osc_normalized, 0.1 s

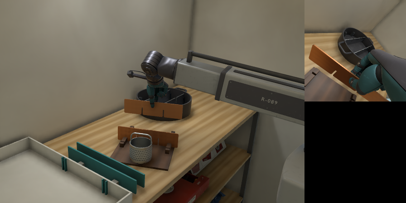R 699 100 146, 0 0 -100, 53 -85 0, 0, tips 15 41 121, 23 54 121, 6 54 122, -8 28 65, -17 31 56. Base. Camera -97 944 614, 64 -67 -37, -71 -70 4

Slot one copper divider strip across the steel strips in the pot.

[0.017, -0.022, 0.000, -0.001, 0.000, -0.014, 1.00, 0.000, 0.000, 0.000, 0.000, 0.000, 0.000, 0.000, 0.000, 0.000, 0.000, 0.000, 0.000, 0.000, 0.000, 0.000, 0.000, 0.000, 0.000]
